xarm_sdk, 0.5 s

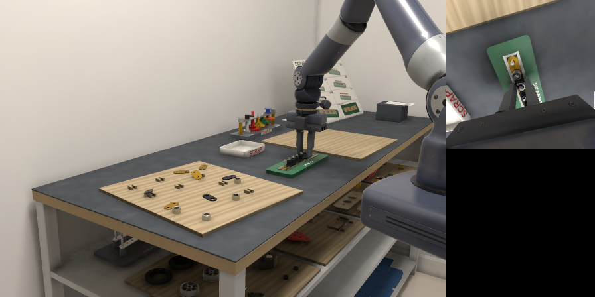R 548 -70 34, 0 -1 -100, -94 -33 1, 20. Base. Camera -371 875 381, 79 -56 -25, -57 -82 1
arm.set_servo_cartesian([548.1, -69.8, 34.1, 179.6, -0.3, -70.8])
arm.set_gripper_position(157)
base.move(0.0, 0.0, 0.0)

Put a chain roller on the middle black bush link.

arm.set_servo_cartesian([547.6, -65.0, 54.3, 179.6, -0.3, -70.8])
arm.set_gripper_position(184)
base.move(-0.1, 0.1, 0.0)
